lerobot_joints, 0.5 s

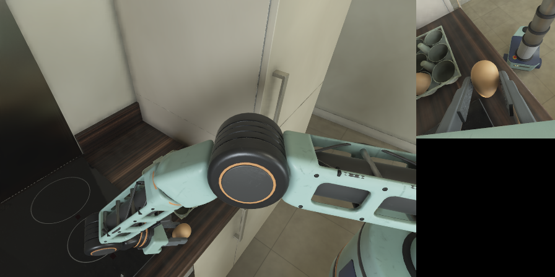R joints 17 77 8 61 -32 87 -19, 541 -215 43, -69 -28 -67, -37 93 0, 40. Torso joints 334. Camera 496 119 705, -7 -73 -68, -100 9 0
{"j1.pos": 16.9, "j2.pos": 76.7, "j3.pos": 8.2, "j4.pos": 61.1, "j5.pos": -32.2, "j6.pos": 87.2, "j7.pos": -18.7, "grip.pos": 50, "t1.pos": 334.5}

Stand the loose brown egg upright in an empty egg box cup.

{"j1.pos": 13.8, "j2.pos": 66.0, "j3.pos": 1.2, "j4.pos": 79.8, "j5.pos": -36.3, "j6.pos": 70.9, "j7.pos": 1.9, "grip.pos": 49, "t1.pos": 334.5}
